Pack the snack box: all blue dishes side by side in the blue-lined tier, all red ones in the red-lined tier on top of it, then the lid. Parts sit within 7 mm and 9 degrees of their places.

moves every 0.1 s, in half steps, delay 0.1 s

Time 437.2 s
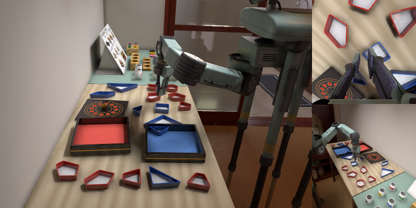C525 R511630574493600507574510433018e531570482

B500472500
B499476500
B499480501
B500484501
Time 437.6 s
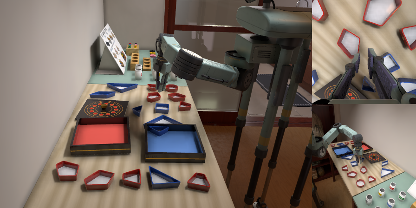C525 R511630585493600506574510433018e531570493

B500489500
B500493500
hold
hold
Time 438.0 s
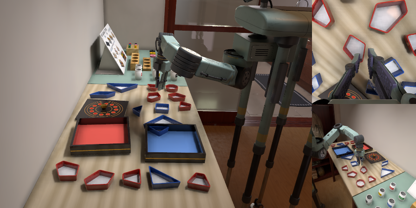C525 R510630589493600506574510433018e531570496

R496500500
R481500502500496500500
R462500506500488500500
R440500509500468500500
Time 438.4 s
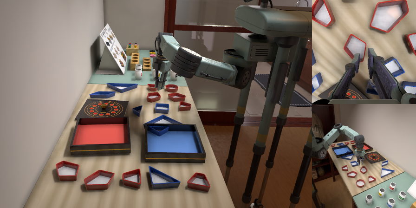C525 R508630590493600506575510435018e530570497

R426500512500448500500
R424500511500438500500e473502534
R426500512499434502500e469516534
R429502511499430502500e471508537
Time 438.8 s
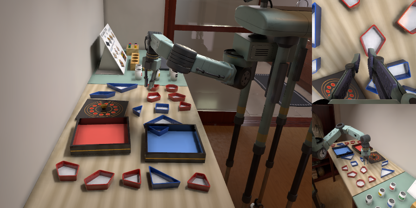C525 R492630592492600503594509468018e524570505

R431500510499430502500
R430498511499430502500
R430500511501432503500
R429500511501432503500
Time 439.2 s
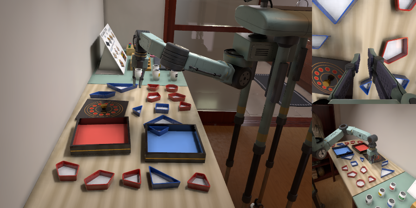C525 R477630595491600498598509520018e519568515

R431500510499432502500
R431500510499430502500
R430500511501432503500
R430500511501432503500
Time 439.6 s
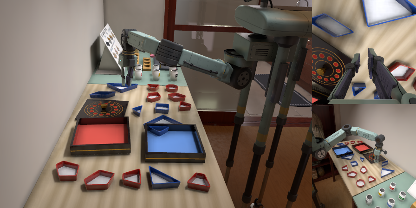C525 R462630597493600493575510566018e515568526

R433502510500432500500
R430506511500430500500
R429510511499430502500
R429518511499436502500
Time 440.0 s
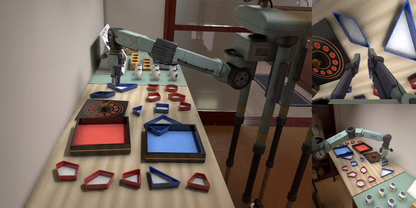C525 R449630599497600491539509592018e511571537

R430528511499440502500
R449536509499460502500
R471538506498480504500
R488522503
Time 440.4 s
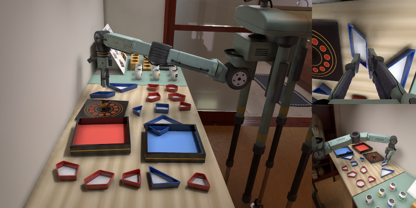C525 R435636601502600490498510600018e508578554

R495508502501500503500
hold
hold
R502510501
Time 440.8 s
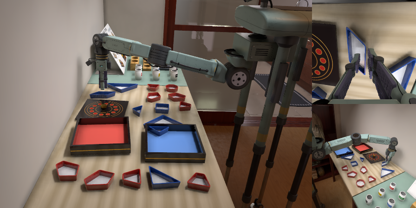C525 R434639601500600490496510599018e507580555

R502518501
R500526500
R500530500
R500528500
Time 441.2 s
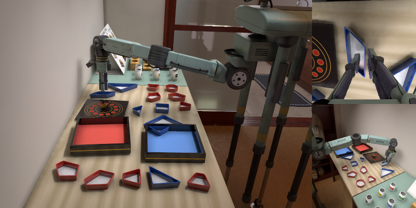C525 R434643601500600490496510599018e507582555

R500520500
R500510500
R500504500
hold
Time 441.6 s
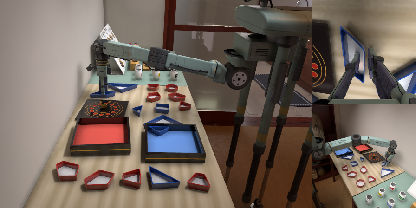C525 R434646601500600490496510599018e507583554

R500500500500502500482
hold
R500500500500500500500
hold
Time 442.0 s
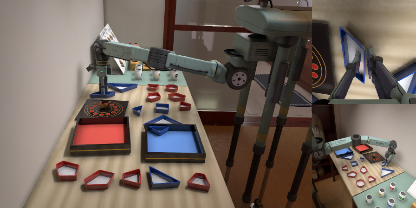C525 R434646601500600490497510599008e507584554

hold
hold
hold
hold
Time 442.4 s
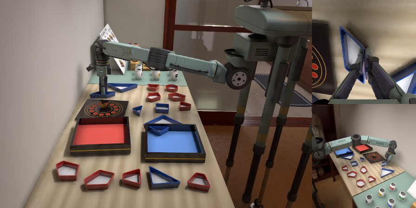C525 R434646601500600490496510599002e507584554

hold
hold
R501480498
R506458492
R525438470500494500500
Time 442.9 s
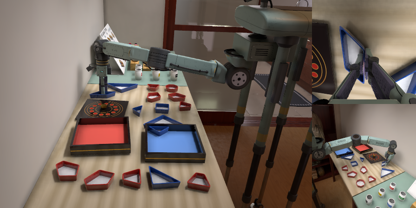C525 R434645601500600490496510599002e507583554

R546434444500488500500
R563446423501480498500
R574464409501472498500
R578480404501464498500
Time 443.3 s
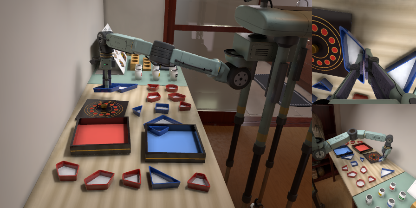C525 R442633591500600490488510599002e511572537

R581488403500460496500e550484384
R581494403500460496500e554496390
R578500404499460497500e559506393
R579500402499460497500e565514396
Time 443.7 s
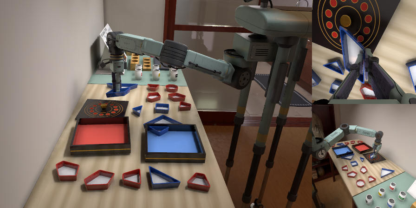C525 R459630570503600491462509592002e521567511

R579500402501460498500
R578500404501460498500
R582500401499458497500e593492420
R581500403500460496500e589518423
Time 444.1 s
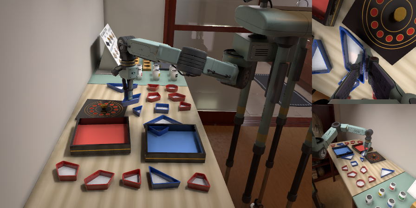C525 R478630547505600493434508574002e543567486

R581500403502460496500e597522426
R578500404501460498500e604508439
R579498402498460499500e612498451
R579500402499460497500
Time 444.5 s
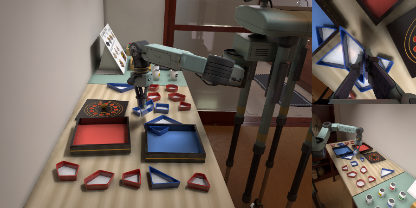C525 R495630526507600495415508552002e565569472

R582500401501458498500
R582500401501458498500
R579500402499460497500
R577500406499462497500
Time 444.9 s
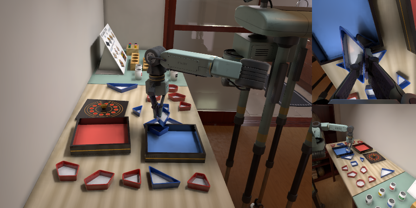C525 R512630504508600498403509524002e592569466

R578500404498464499500
R577502406500472500500e606516506
R572508412500480500500
R552518436499488497500
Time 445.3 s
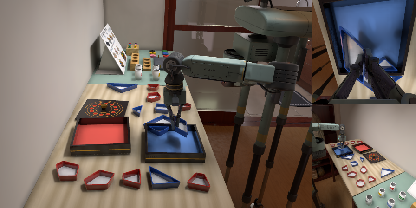C525 R527630487509600500400509502002e610571467

R531522462
R512514484
hold
R500500500
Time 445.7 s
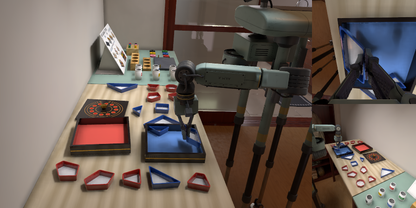C525 R535634477510600500401510497002e619574468

hold
R500502500
R507506499
R513510500
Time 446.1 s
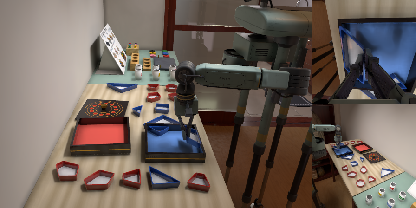C525 R535634477510600500401510497002e619574468

R511506501
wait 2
R500500500
R500504500
R500508500
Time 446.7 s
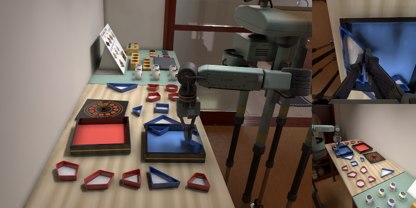C525 R536635477510600500401510497002e621574468

R500510500
R500512500
R500512500
R500510500
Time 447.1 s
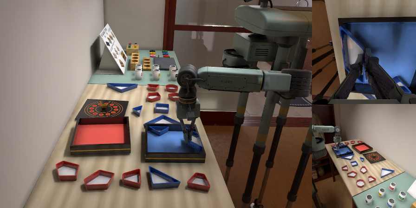C525 R536638477510600500401510497002e621576468

R500510500
R500510500
R500510500
R500510500
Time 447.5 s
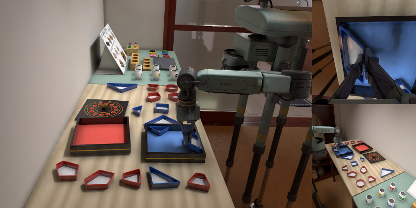C525 R536640477510600500401510497002e621577468

R500510500
R500510500
R500510500
R500510500
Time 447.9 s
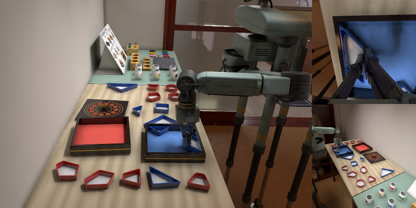C525 R536642477510600500401510497002e620577467

R500510500
R500510500
hold
hold
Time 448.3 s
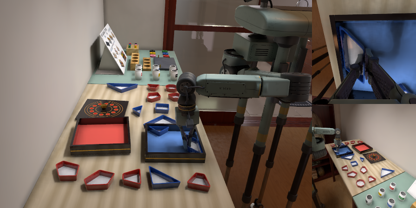C525 R536645477510600500401510497002e620578467

R500500500
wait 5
R500500500499500502512
hold
hold
hold
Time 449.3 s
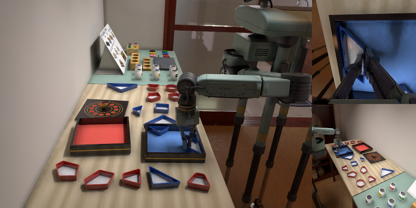C525 R536645477509600500400509497013e621578467

hold
hold
R499490502
R499472502
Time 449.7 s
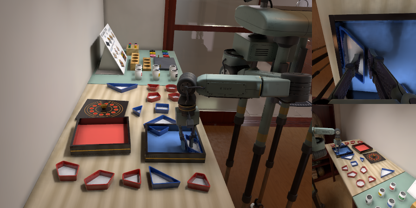C525 R536644477509600500400509497018e621578467

R501444498
R500414496
R489416473501490503500
R469444435500470504500
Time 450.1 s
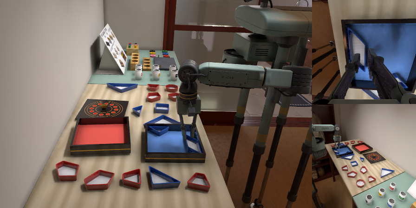C525 R535628475508600500400508494018e621571469

R455476404498454508500
R449494392497442512500
R447506387496434514500
R447516387491432514500e460516486
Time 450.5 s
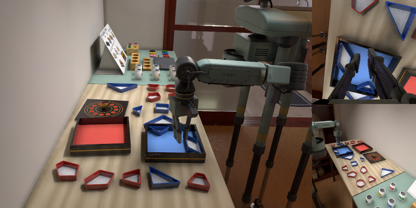C525 R525625453500600501411501455018e614570468

R451530397490436513500
R458546407489440510500
R469554430489452508500
R483552461493472506500
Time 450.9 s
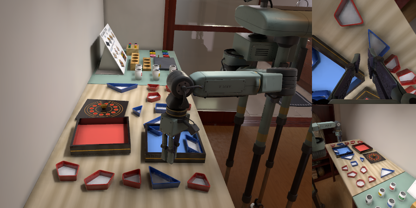C525 R517632435495600494435493425018e607574466

R492536485
R498518495497496501500
hold
hold
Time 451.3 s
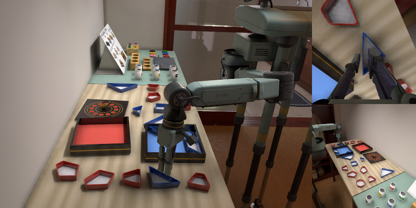C525 R515639432494599492442490419018e605577464

hold
R500510500500502500500
R500520500
R500526500500502500500
R500528500
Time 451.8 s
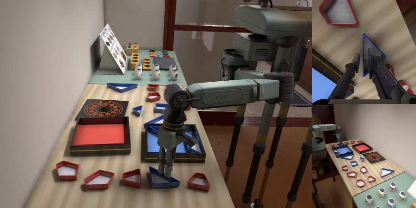C525 R515641432494599492441490420018e605578464

R500526500
R500520500
R500512500
hold
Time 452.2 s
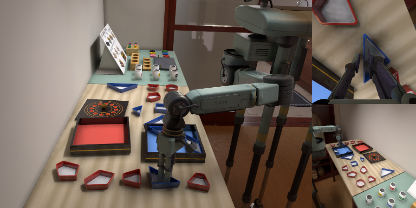C525 R515646432494599492440490420018e605581464

hold
R500500500500500500482
hold
hold
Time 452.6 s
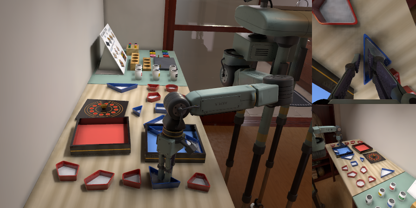C525 R515647432494599492441490420016e605581464

hold
hold
hold
hold
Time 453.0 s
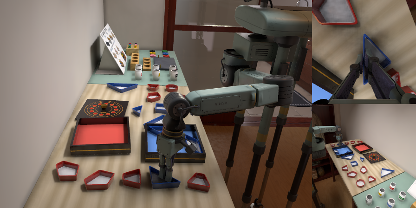C525 R515647432494599492441490420002e605581464

hold
hold
hold
R500480500
R501458503501502498500
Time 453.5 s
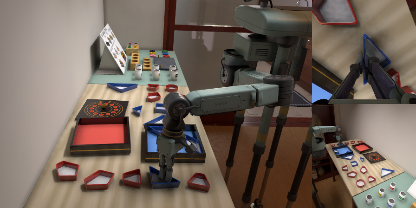C525 R515646432494599492441490420002e605580464

R505436518500512500500
R510428536500526500500
R514444546500546500500
R513472548503562499500
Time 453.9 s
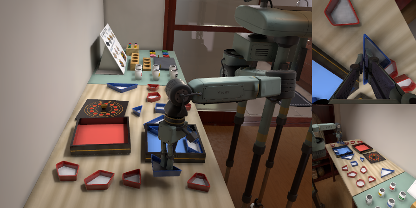C525 R516635435493599492433489426002e607575465

R512490545503568499500
R510494545500568500500
R512494545500570500500
R513496544500568500500
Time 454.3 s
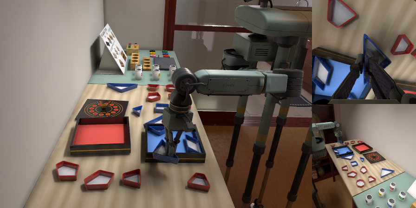C525 R519630445491599496406490466002e613575466

R511498543503568499500e512524497
R513498544503570499500
R513500544500568500500
R513500544500568500500
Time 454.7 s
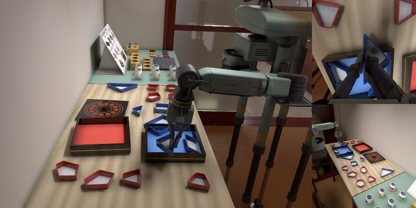C525 R521630455490600502402490517002e617579466

R511500543500568500500
R511500543501568498500
R513500544501570498500
R513498544502570501500
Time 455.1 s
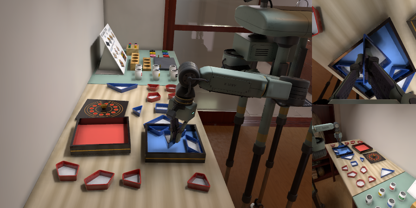C525 R524630464493600506423491563002e618582466

R513500544502568501500
R513500544500568500500
R513500544501568498500
R511500543501568498500e492496498
